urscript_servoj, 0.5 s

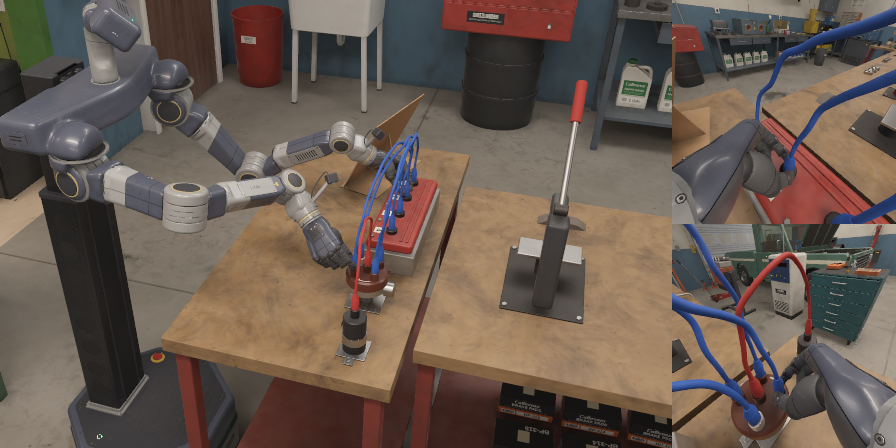R joints 11 91 -105 72 42 -79 152, 678 -67 129, 57 26 -78, 41 -91 0, 4, tips 16 33 124, 16 60 125, 6 45 63, -10 43 56, -21 42 51. L joints 18 48 -15 69 -6 -66 76, 723 331 124, 58 -28 -77, -43 -90 1, 5, tips 12 -31 124, 17 -57 126, 7 -46 62, -10 -43 55, -22 -42 51. Torso joints 585. Base. Camera 1040 -1425 1137, -24 81 -54, 96 29 1
servoj([0.1878, 1.5846, -1.8252, 1.2540, 0.7357, -1.3705, 2.6508]) # right
rq_move(245) # right
set_thumb([0.016, 0.033, 0.124]) # right
set_index([0.016, 0.060, 0.125]) # right
set_middle([0.006, 0.045, 0.063]) # right
set_ring([-0.010, 0.043, 0.056]) # right
set_little([-0.021, 0.042, 0.051]) # right
servoj([0.3193, 0.8398, -0.2614, 1.1976, -0.1037, -1.1568, 1.3203]) # left
rq_move(242) # left
set_thumb([0.012, -0.031, 0.124]) # left
set_index([0.017, -0.057, 0.126]) # left
set_middle([0.007, -0.046, 0.062]) # left
set_ring([-0.010, -0.043, 0.055]) # left
set_little([-0.022, -0.042, 0.051]) # left
set_torso([0.585])
set_base([0.000, 0.000, 0.0000])

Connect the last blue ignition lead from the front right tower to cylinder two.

servoj([0.1850, 1.5758, -1.8282, 1.2452, 0.7255, -1.3615, 2.6531]) # right
rq_move(220) # right
set_thumb([0.015, 0.026, 0.125]) # right
set_index([0.015, 0.067, 0.125]) # right
set_middle([0.006, 0.045, 0.065]) # right
set_ring([-0.010, 0.042, 0.058]) # right
set_little([-0.022, 0.041, 0.052]) # right
servoj([0.3204, 0.8369, -0.2606, 1.1944, -0.1048, -1.1480, 1.3200]) # left
rq_move(214) # left
set_thumb([0.013, -0.024, 0.124]) # left
set_index([0.016, -0.066, 0.126]) # left
set_middle([0.007, -0.045, 0.065]) # left
set_ring([-0.010, -0.042, 0.057]) # left
set_little([-0.022, -0.041, 0.052]) # left
